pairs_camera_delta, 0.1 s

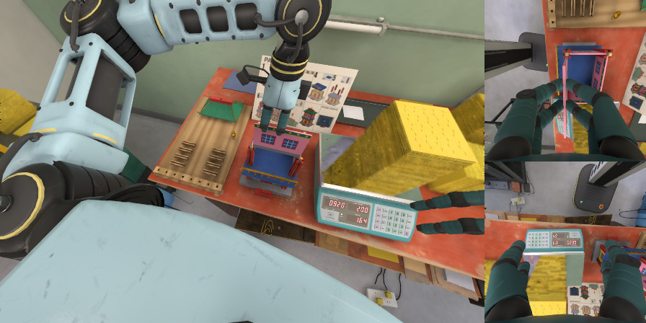R 361 102 255, 0 50 87, -98 -19 11, 112, tips 19 -66 131, 19 66 131, -19 66 131, -19 -66 131. L 76 -86 399, -1 54 84, 30 -80 52, 0, tips 18 6 131, 19 -8 131, -19 -7 131, -19 6 130. Base. Head 25 60. Camera 1468, 0 -50 -87

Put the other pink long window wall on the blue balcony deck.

R: position x=+0 y=+0 z=+0 thumb thumb_x=+0 thumb_y=+0 thumb_z=+0 index index_x=+0 index_y=+0 index_z=+0 middle middle_x=+0 middle_y=+0 middle_z=+0 ring ring_x=+0 ring_y=+0 ring_z=+0 | L: position x=-1 y=+4 z=+6 rotation rx=+0.0 ry=+0.0 rz=+0.1 thumb thumb_x=+0 thumb_y=-21 thumb_z=-12 index index_x=+0 index_y=+31 index_z=-20 middle middle_x=+0 middle_y=+30 middle_z=-21 ring ring_x=+0 ring_y=-27 ring_z=-18 | base forward=+0 left=+0 turn_left=+0.0
